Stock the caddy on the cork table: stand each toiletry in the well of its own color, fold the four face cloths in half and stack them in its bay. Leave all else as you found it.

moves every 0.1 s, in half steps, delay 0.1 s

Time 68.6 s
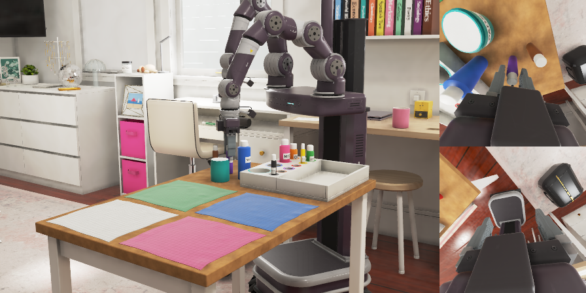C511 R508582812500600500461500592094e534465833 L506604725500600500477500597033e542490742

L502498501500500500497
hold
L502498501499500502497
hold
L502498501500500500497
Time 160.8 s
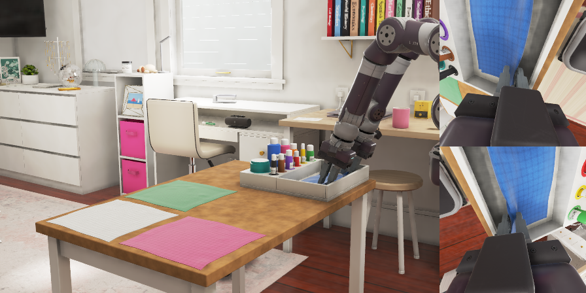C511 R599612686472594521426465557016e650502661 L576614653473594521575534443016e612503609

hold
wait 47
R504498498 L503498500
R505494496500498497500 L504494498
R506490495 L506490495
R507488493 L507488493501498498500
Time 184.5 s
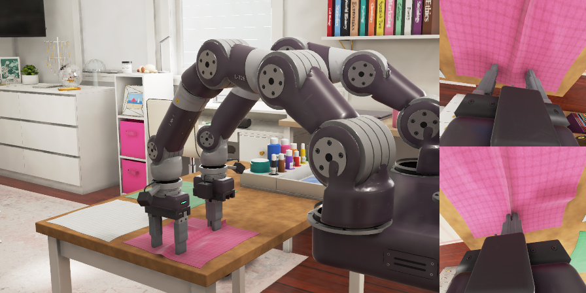C511 R491618577500600500420500560002e537515558 L466621544501600500580500440062e499515507

hold
L500506500500500500500
L500506500500500500494
hold
hold
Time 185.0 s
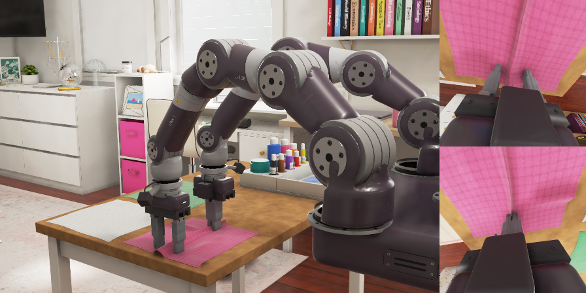C511 R491618577500600500420500560002e537515558 L466621544501600500580499440049e499515507

hold
L502506501502500501493
hold
hold
hold
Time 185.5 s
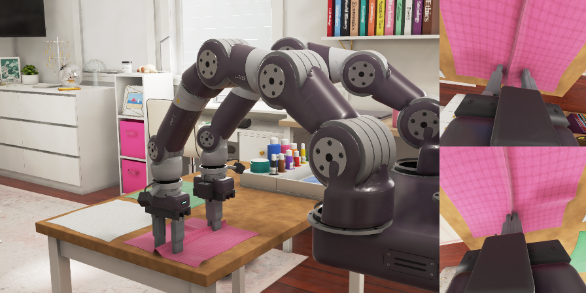C511 R491618577500600500420500560002e537515558 L466621544500600500580500440042e499515507

L500506500500500500494
hold
hold
hold
L500506500502500501494
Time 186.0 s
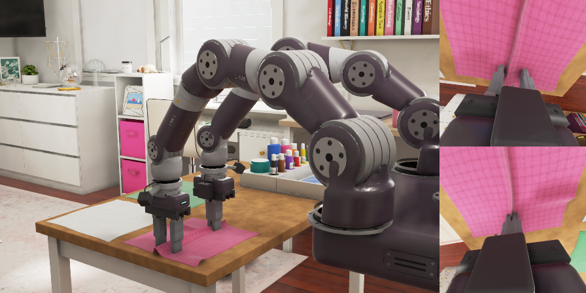C511 R491618577500600500420500560002e537515558 L466621544501600500580499440037e499515507

hold
hold
hold
L503506500500500500493
hold
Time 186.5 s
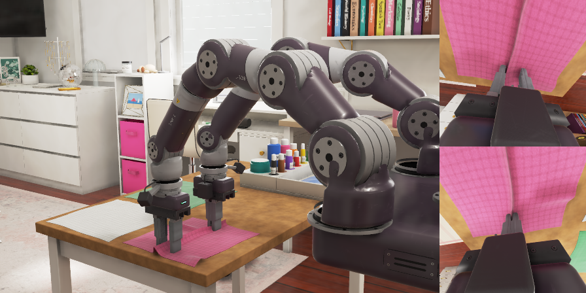C511 R491618577500600500420500560002e537515558 L466621544500600500580500440024e499515507

hold
hold
L500506500502500501494
hold
hold
L500506500500500500500
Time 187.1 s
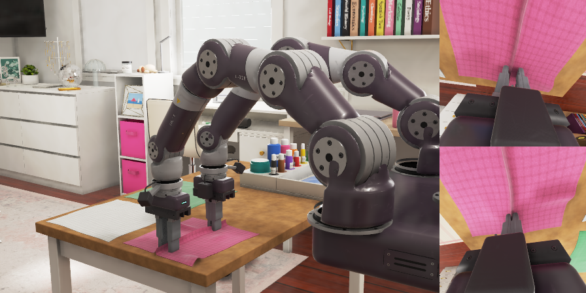C511 R491618577500600500420500560002e537515558 L466621544500600500580500440019e499515507

L500506500500500500493
hold
hold
hold
L503506500500500500494
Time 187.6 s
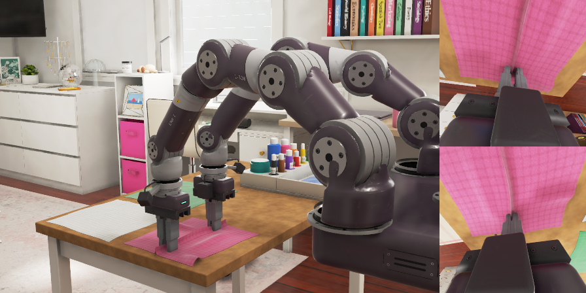C511 R491618577500600500420500560002e537515558 L466621545500600500580500440013e499515507

L503506500500500500494
L504506498500500500495
hold
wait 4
R503502500 L504502498
R503496500 L504498498
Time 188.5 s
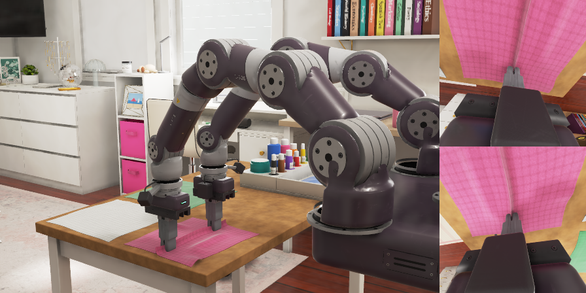C511 R491618577500600500420500560002e537515558 L466621545500600500580500440002e499515507

R503488500 L504488498
R501480498502500501500 L502478497502500501500
R501472498 L502468497
R501464498502500501500 L503460500502500501500
R501458498502500501500 L503456500
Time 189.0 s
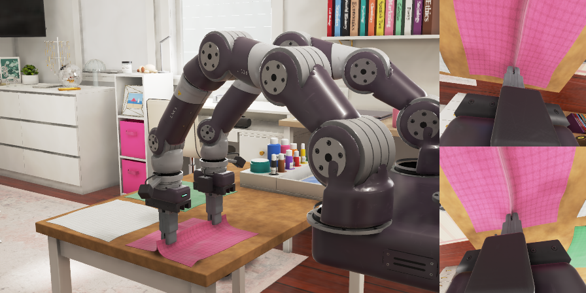C511 R491613577499600500420499560002e538511557 L467615544500600501580501440002e500512506

R501454498 L504454498500502503500
R503454500502500501500 L504452498
R503454500503500502500 L504452498502500501500
R503452500505500503500 L505452496503500502500
R501452498504500505500 L505452496505500506500
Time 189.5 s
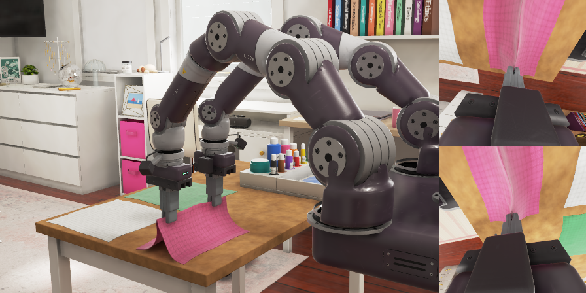C511 R491601577497600503421496561002e542503555 L467603544498600502580503439002e504503502

R501452498506500509500 L504452498507500510500
R503452500507500510500 L504454498507500510500
R503452500507500510500 L505452496507500510500
R501452498509500509500 L505452496507500510500
R502452497509500509500 L504452498506500509500
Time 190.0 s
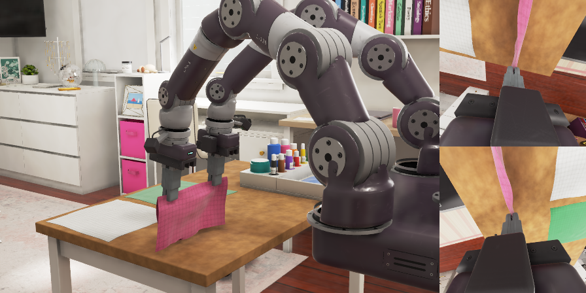C511 R492588577489599508421487560002e549494552 L468590544489599509579514440002e510493496

R502452497506500509500 L502452497506500509500
R501454498506500509500 L504454498506500509500
R503458500507500507500 L504458498507500507500
R503466500505500506500 L504466498505500506500
R502476497504500505500 L502474497504500505500
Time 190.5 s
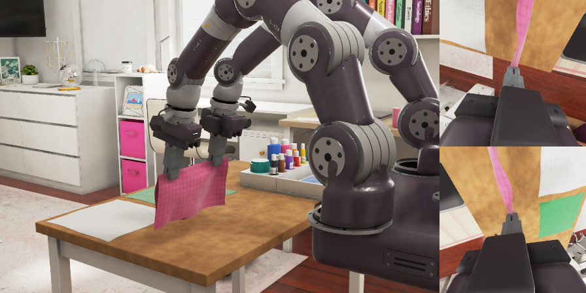C511 R492576576482597514423477559002e557486548 L469577543482597515577523441002e516485490

R501484498 L502484497
R501490498 L501490498
R500494500
R500498500502500501500 L503500500502500501500
hold
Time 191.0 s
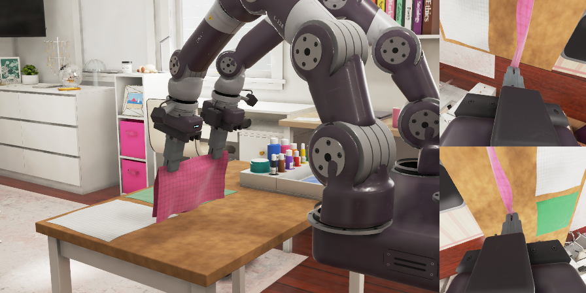C511 R492572576480597516423475559002e559484547 L469574543481597515577525441002e518483488

hold
hold
R503502500
B500499500
B500495500
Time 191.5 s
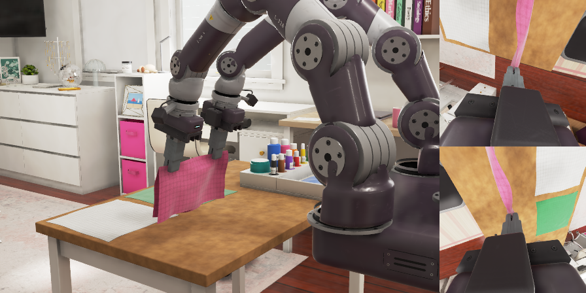C511 R492572576480597516423474559002e559484546 L469574543480597516577525441002e518483488

B500487500
B499479500
B499472499
L503500502 B499465499
B499458499
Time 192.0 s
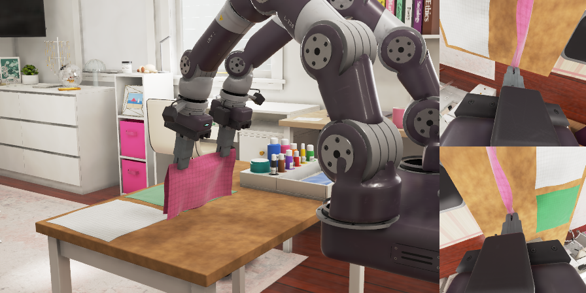C511 R498572584480597516423474559002e564484553 L475574550480597516577526441002e523483494

B498452500
B498446500
L504500501 B498440499
B498437499
B497432499
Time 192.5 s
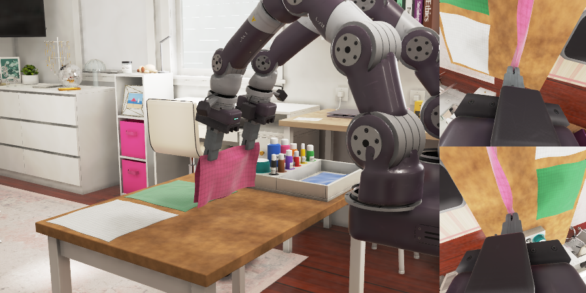C511 R518572608480597516423474559002e585484578 L494574575480597516577526441002e544483520

B497430499
B497427499
B498427499
B498424499
B497425498
